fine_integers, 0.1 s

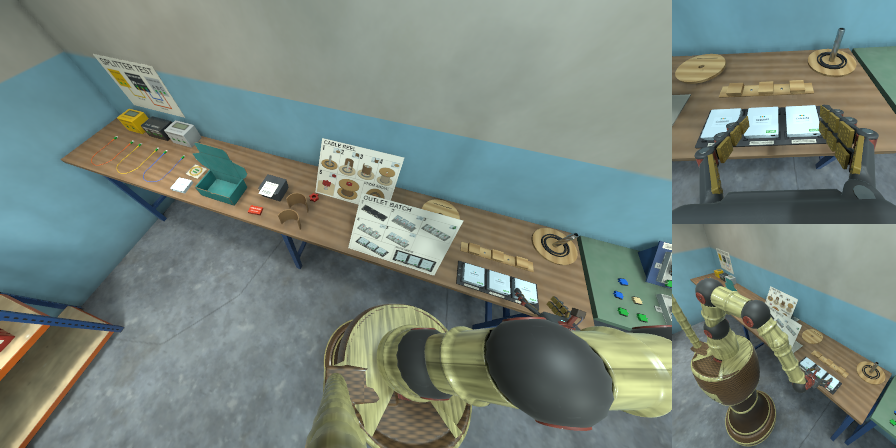R 252 -572 990, 77 -26 -58, -31 -95 0, 110. Base. Camera 39 185 1880, 50 2 -86, 3 -100 0
25218,-57233,98996,26346,-4171,13602,11040,0,0,0

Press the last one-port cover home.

25199,-57152,99044,26332,-4163,13617,11043,-1,-5,-1
